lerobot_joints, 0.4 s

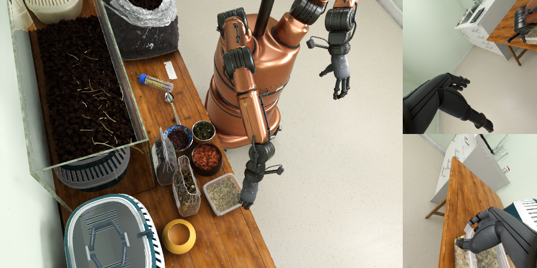R joints 15 58 3 62 -68 35 68, 676 -363 57, 1 -1 -100, 79 -61 1, 19, tips 13 18 105, 13 62 106, 5 37 62, -9 33 56. L joints -38 18 0 101 -49 50 60, 462 -14 330, 0 0 -100, -100 0 0, 81, tips 13 10 103, 18 -89 104, 3 -89 105, -11 -90 102. Torso joints 14. Camera 929 -712 1180, -44 23 -87, 35 93 7
{"right_j1.pos": 14.6, "right_j2.pos": 57.6, "right_j3.pos": 2.7, "right_j4.pos": 61.8, "right_j5.pos": -67.8, "right_j6.pos": 34.7, "right_j7.pos": 67.9, "right_grip.pos": 24, "right_thumb_x.pos": 13.1, "right_thumb_y.pos": 17.6, "right_thumb_z.pos": 104.7, "right_index_x.pos": 13.0, "right_index_y.pos": 61.6, "right_index_z.pos": 105.6, "right_middle_x.pos": 5.1, "right_middle_y.pos": 36.7, "right_middle_z.pos": 62.5, "right_ring_x.pos": -8.6, "right_ring_y.pos": 33.4, "right_ring_z.pos": 55.7, "left_j1.pos": -37.9, "left_j2.pos": 18.2, "left_j3.pos": -0.4, "left_j4.pos": 100.9, "left_j5.pos": -48.9, "left_j6.pos": 50.3, "left_j7.pos": 59.7, "left_grip.pos": 100, "left_thumb_x.pos": 12.6, "left_thumb_y.pos": 10.3, "left_thumb_z.pos": 103.3, "left_index_x.pos": 17.8, "left_index_y.pos": -89.0, "left_index_z.pos": 104.3, "left_middle_x.pos": 3.4, "left_middle_y.pos": -89.5, "left_middle_z.pos": 105.3, "left_ring_x.pos": -10.6, "left_ring_y.pos": -90.1, "left_ring_z.pos": 102.1, "t1.pos": 13.5}

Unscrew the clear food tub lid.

{"right_j1.pos": 14.6, "right_j2.pos": 57.6, "right_j3.pos": 2.8, "right_j4.pos": 61.8, "right_j5.pos": -67.8, "right_j6.pos": 34.7, "right_j7.pos": 67.9, "right_grip.pos": 7, "right_thumb_x.pos": 12.6, "right_thumb_y.pos": 26.5, "right_thumb_z.pos": 104.7, "right_index_x.pos": 13.0, "right_index_y.pos": 51.1, "right_index_z.pos": 105.7, "right_middle_x.pos": 5.4, "right_middle_y.pos": 36.7, "right_middle_z.pos": 62.8, "right_ring_x.pos": -7.8, "right_ring_y.pos": 33.4, "right_ring_z.pos": 55.8, "left_j1.pos": -37.9, "left_j2.pos": 18.2, "left_j3.pos": -0.4, "left_j4.pos": 101.0, "left_j5.pos": -48.9, "left_j6.pos": 50.3, "left_j7.pos": 59.7, "left_grip.pos": 100, "left_thumb_x.pos": 12.6, "left_thumb_y.pos": 10.3, "left_thumb_z.pos": 103.3, "left_index_x.pos": 17.8, "left_index_y.pos": -89.0, "left_index_z.pos": 104.3, "left_middle_x.pos": 3.4, "left_middle_y.pos": -89.5, "left_middle_z.pos": 105.3, "left_ring_x.pos": -10.6, "left_ring_y.pos": -90.1, "left_ring_z.pos": 102.1, "t1.pos": 13.5}
